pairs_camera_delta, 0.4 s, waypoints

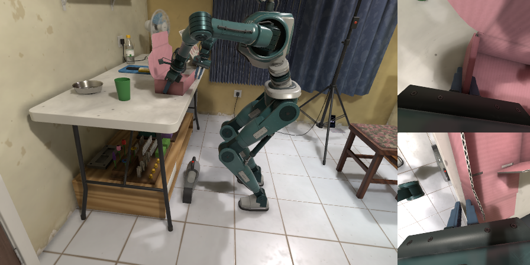R -9 -366 1532, -29 82 49, -93 -36 4, 12. L -176 -226 1255, -46 74 49, 19 -46 87, 9. Base. Camera 1153, 4 -88 -47

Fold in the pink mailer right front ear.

R: position x=-6 y=-2 z=+2 rotation rx=+0.1 ry=+0.0 rz=+0.1 grip=+1 | L: position x=+1 y=+7 z=+3 rotation rx=+0.1 ry=-0.1 rz=+0.1 grip=-9 | base forward=+0 left=+0 turn_left=+0.0
